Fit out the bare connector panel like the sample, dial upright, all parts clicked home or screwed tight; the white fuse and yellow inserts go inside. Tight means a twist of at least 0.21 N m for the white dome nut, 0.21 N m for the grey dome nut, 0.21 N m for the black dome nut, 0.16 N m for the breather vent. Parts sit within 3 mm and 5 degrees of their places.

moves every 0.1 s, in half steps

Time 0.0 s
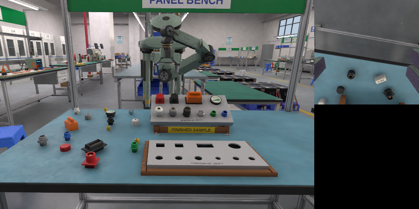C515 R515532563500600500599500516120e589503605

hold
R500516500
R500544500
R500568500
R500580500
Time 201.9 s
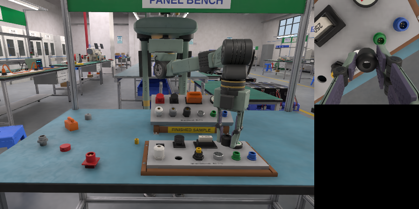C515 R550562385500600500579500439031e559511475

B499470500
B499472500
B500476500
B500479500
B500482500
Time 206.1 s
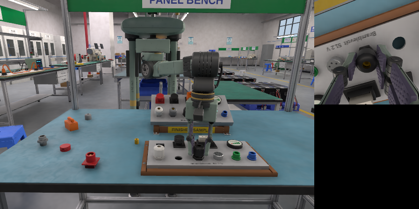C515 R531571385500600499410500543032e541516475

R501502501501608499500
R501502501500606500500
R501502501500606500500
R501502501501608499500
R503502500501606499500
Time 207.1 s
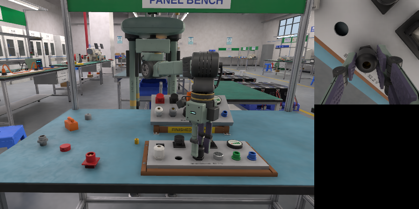C515 R531571385500600500577500564032e540517475

R503502500500606500500
R501502499499600499500
R500502500499564499500
hold
R501500499500504500500
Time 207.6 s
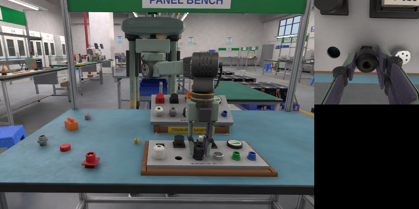C515 R531571385500600500600500501032e541517475

hold
hold
R500500500500496500510
R500500500500486500507
R501502499500452500500
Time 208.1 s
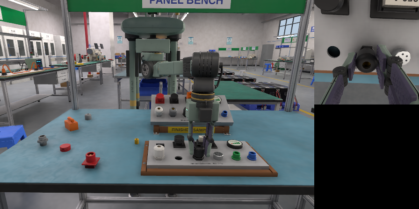C515 R531571385500600500600500505032e541517475

R501502499500416500500
R501502499500400500500
R500500500500398500500
R499498501500398500500
R499498501500394500500
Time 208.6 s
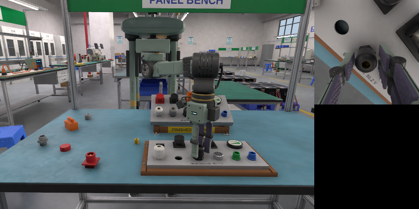C515 R531571385500600500560500580039e541517475

R500500500500396500500
R500500500500396500500
R499500499500398500500
R500500500500396500500
R500502500500396500500
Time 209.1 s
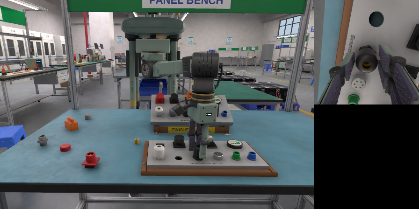C515 R531571385500600500466500594039e540516475

R500500500500398500500
R500500500500398500500
R500500500500396500500e501506501
R500500500500396500500
R500502500500394500500
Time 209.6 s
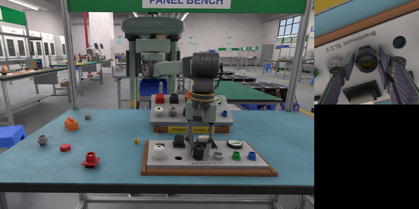C515 R531571385500600500406500535039e540517475

R500500500499396499500
R500500500500398500500
R500500500500398500500
R500500500500398500500
R500500500500398500500
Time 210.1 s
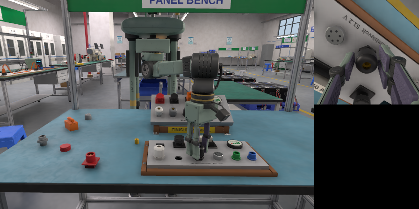C515 R531571385500600500419500442039e540516475

R500500500500398500500
R500500500500398500500
R500500500500396500500
R500500500500398500500
R500502500500396500500
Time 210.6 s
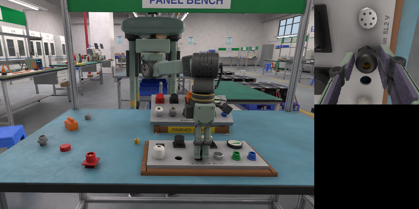C515 R531571385500600500501500400039e540515475

R500502500500396500500
R500500500500396500491
R500498500499398501500
R500500500499404501500
R500500500500440500500
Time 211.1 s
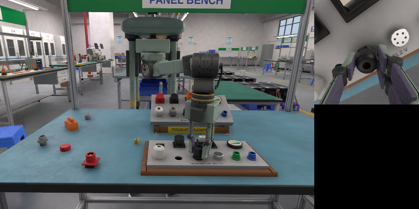C515 R531571385500600500588500452032e541515475

R501500499500492500500
R501500499500544500500
R501500499499584499500
R501500499499602499500
R501500499500606500500
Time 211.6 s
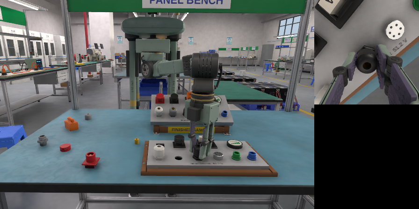C515 R531571385500600500560500420032e541515475

R501500499500606500500
R501502499500604500500
R501502499499604499500
R500502500499606499500
R500502500500604500500
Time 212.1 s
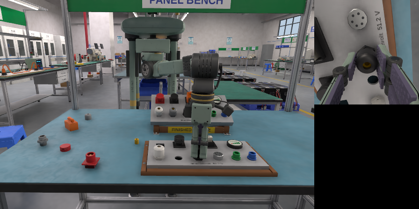C515 R531571385500600500467500406031e541516475

R500502500500606500500
R500502500500604500500
R500502500500602500500
R500502500500604500500
R500502500500604500500
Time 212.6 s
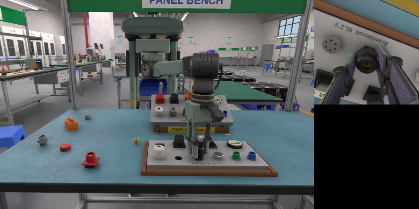C515 R531571385500600500406500466031e541516475

R500502500501602499500
R500502500501604499500
R500502500500602500500
R501502501500604500500
R501502501500604500500
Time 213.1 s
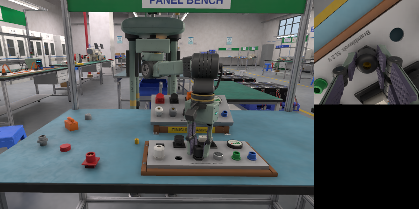C515 R531572385500600500425500567032e541517475

R501502501500602500500
R501502501501602499500
R501502501501602499500
R501502501501602499500
R501502501500602500500
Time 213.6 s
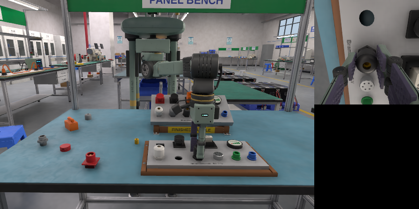C515 R531572385500600500512500599032e541517475

R501502501500604500500
R501502501501604499500
R501502501501602499500
R501502501501604499500
R503502500500602500500
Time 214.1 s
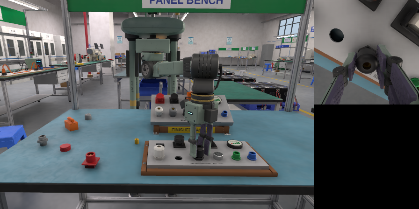C515 R531572385500600500589500545032e541517475

R503500500500594500500
R503500500501562499500
hold
hold
R503500500500500500500
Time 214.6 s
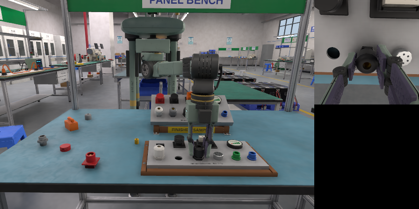C515 R531572385500600500600500501032e540518475

hold
hold
R503500500499496499508
R503500500499486499500
R500500500500452500500
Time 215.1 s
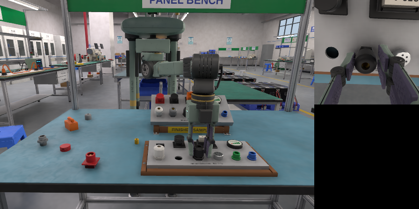C515 R532572385500600500600500505040e541518475

R497500500500416500500
R499500499500398500500
R500500500500398500500
R500500500500396500500
R500500500500398500500
